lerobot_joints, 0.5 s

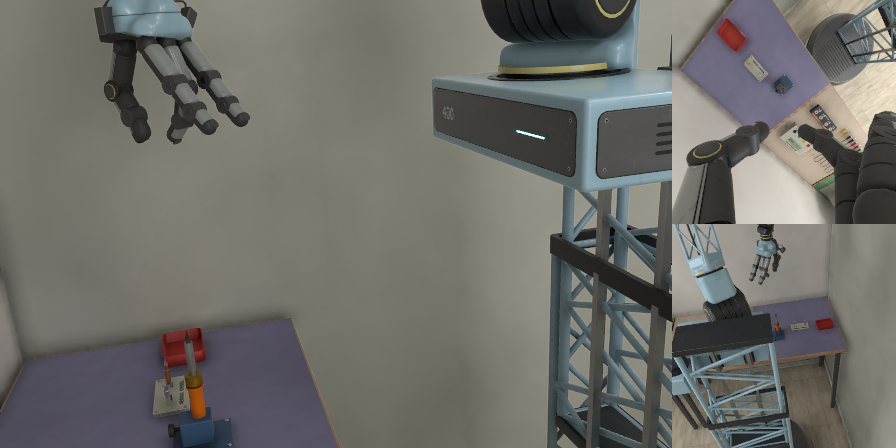R joints -26 27 -57 124 33 46 172, 536 -185 488, 0 1 -100, -72 70 1, 38, tips 0 -32 175, 30 119 162, 0 29 178, -30 119 162. Torso joints 787. Camera 487 708 591, -19 -94 -29, -97 22 -7
{"j1.pos": -26.3, "j2.pos": 27.2, "j3.pos": -57.2, "j4.pos": 123.7, "j5.pos": 32.7, "j6.pos": 46.1, "j7.pos": 172.2, "grip.pos": 25, "thumb_x.pos": 0.0, "thumb_y.pos": -32.2, "thumb_z.pos": 175.3, "index_x.pos": 30.3, "index_y.pos": 118.6, "index_z.pos": 162.2, "middle_x.pos": 0.0, "middle_y.pos": 29.3, "middle_z.pos": 178.0, "ring_x.pos": -30.3, "ring_y.pos": 118.7, "ring_z.pos": 162.2, "t1.pos": 787.4}

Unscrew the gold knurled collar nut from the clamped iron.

{"j1.pos": -26.0, "j2.pos": 27.3, "j3.pos": -57.0, "j4.pos": 123.8, "j5.pos": 32.8, "j6.pos": 45.9, "j7.pos": 172.0, "grip.pos": 25, "thumb_x.pos": 0.0, "thumb_y.pos": -32.0, "thumb_z.pos": 175.4, "index_x.pos": 30.3, "index_y.pos": 124.2, "index_z.pos": 156.6, "middle_x.pos": 0.0, "middle_y.pos": 29.7, "middle_z.pos": 178.1, "ring_x.pos": -30.3, "ring_y.pos": 124.2, "ring_z.pos": 156.6, "t1.pos": 733.9}
